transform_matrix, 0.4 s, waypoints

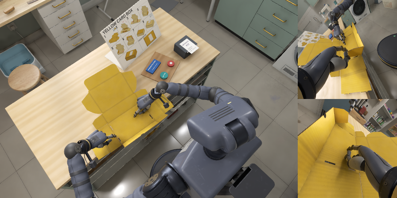R 476 -20 860, 4 14 -99, 29 95 14, 0, tips 33 78 94, 29 110 121, 6 40 64, -10 37 58, -22 37 54. L 436 277 956, 1 -9 -100, -10 99 -9, 0, tips 33 -78 95, 29 -110 121, 6 -40 64, -10 -38 59, -22 -37 55. Base. Camera 78 260 2025, 34 -28 -90, -66 -75 -1
right matrix: -0.957 0.286 0.037 0.476 0.288 0.947 0.140 -0.020 0.005 0.144 -0.989 0.860; gripper: 0.000; thumb: 0.033 0.078 0.094; index: 0.029 0.110 0.121; middle: 0.006 0.040 0.064; ring: -0.010 0.037 0.058; little: -0.022 0.037 0.054
left matrix: -0.995 -0.099 0.014 0.436 -0.100 0.991 -0.087 0.277 -0.005 -0.088 -0.996 0.956; gripper: 0.000; thumb: 0.033 -0.078 0.095; index: 0.029 -0.110 0.121; middle: 0.006 -0.040 0.064; ring: -0.010 -0.038 0.059; little: -0.022 -0.037 0.055
base: 0.000 0.000 0.000

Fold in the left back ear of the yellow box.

right matrix: -0.957 0.286 0.037 0.477 0.289 0.947 0.139 -0.020 0.004 0.144 -0.990 0.858; thumb: 0.033 0.079 0.094; index: 0.028 0.084 0.126; middle: 0.005 0.040 0.064
left matrix: -0.939 -0.340 0.056 0.481 -0.345 0.928 -0.144 0.328 -0.003 -0.154 -0.988 0.934
